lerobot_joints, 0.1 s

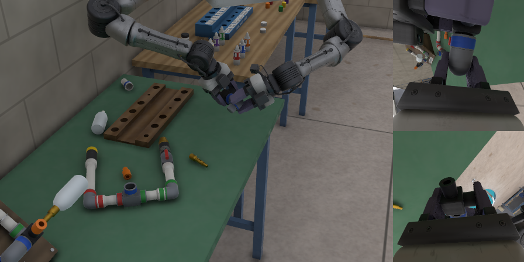R joints 65 62 -92 119 86 -49 -147, 400 -205 976, 0 50 -86, -33 82 47, 52. L joints 52 4 -74 73 98 -47 -142, 475 -198 981, -19 -85 -50, 1 50 -86, 34. Torso joints 453. Base. Camera 1725 -681 1730, -81 23 -53, 28 96 -3
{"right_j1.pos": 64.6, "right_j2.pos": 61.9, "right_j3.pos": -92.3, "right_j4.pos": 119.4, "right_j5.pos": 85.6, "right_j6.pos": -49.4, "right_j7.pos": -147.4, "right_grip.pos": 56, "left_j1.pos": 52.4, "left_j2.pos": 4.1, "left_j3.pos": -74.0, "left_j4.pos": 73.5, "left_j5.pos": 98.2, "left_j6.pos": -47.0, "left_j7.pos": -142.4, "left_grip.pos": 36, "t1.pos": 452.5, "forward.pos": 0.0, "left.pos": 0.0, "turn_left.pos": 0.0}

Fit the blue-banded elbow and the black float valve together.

{"right_j1.pos": 64.9, "right_j2.pos": 61.0, "right_j3.pos": -91.9, "right_j4.pos": 118.2, "right_j5.pos": 86.2, "right_j6.pos": -49.8, "right_j7.pos": -147.8, "right_grip.pos": 45, "left_j1.pos": 52.1, "left_j2.pos": 4.3, "left_j3.pos": -74.6, "left_j4.pos": 74.8, "left_j5.pos": 97.2, "left_j6.pos": -46.3, "left_j7.pos": -141.1, "left_grip.pos": 0, "t1.pos": 452.5, "forward.pos": 0.0, "left.pos": 0.0, "turn_left.pos": 0.0}
